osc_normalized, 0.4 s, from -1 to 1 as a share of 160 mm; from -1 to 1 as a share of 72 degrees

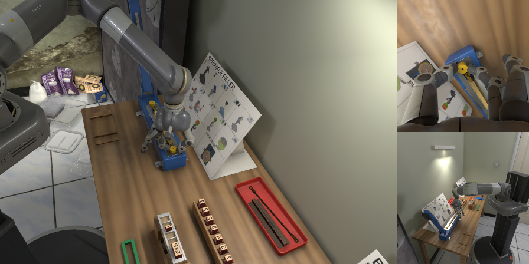R 439 -290 93, 0 0 -100, -32 95 0, 17, tips 0 -22 175, 30 95 176, 0 19 177, -30 95 177. Base. Camera -217 -700 868, 67 32 -67, 48 -88 6

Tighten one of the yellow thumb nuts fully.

[-0.004, -0.001, 0.004, 0.000, 0.000, 0.347, 0.69, 0.000, -0.142, 0.048, 0.000, 0.000, 0.000, 0.000, 0.187, 0.077, 0.000, 0.000, 0.000, 0.000, 0.000, 0.000]
